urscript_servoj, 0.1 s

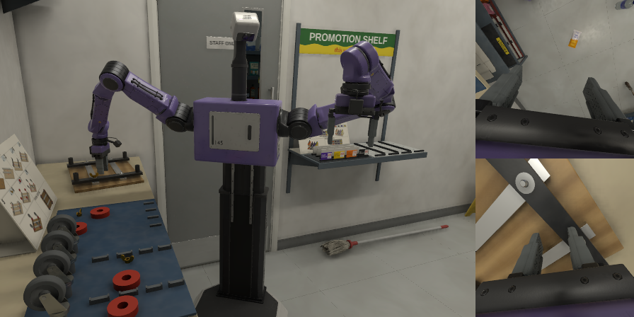R joints 141 37 -86 112 71 -52 -42, 53 -641 66, 0 0 -100, 98 22 0, 40. L joints 151 68 55 98 58 142 151, 436 392 357, 0 0 -100, 0 100 0, 94. Torso joints 779. Base. Camera 1354 277 550, -94 -20 -27, -21 98 2
servoj([2.4617, 0.6445, -1.5014, 1.9564, 1.2421, -0.9138, -0.7392]) # right
rq_move(146) # right
servoj([2.6432, 1.1915, 0.9532, 1.7029, 1.0082, 2.4820, 2.6361]) # left
rq_move(0) # left
set_torso([0.779])
set_base([0.000, 0.000, 0.0000])

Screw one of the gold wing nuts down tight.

servoj([2.4351, 0.5977, -1.4350, 1.9655, 1.2274, -0.9033, -0.6697]) # right
rq_move(145) # right
servoj([2.6407, 1.1904, 0.9538, 1.7005, 1.0099, 2.4801, 2.6361]) # left
set_base([0.000, 0.000, 0.0001])
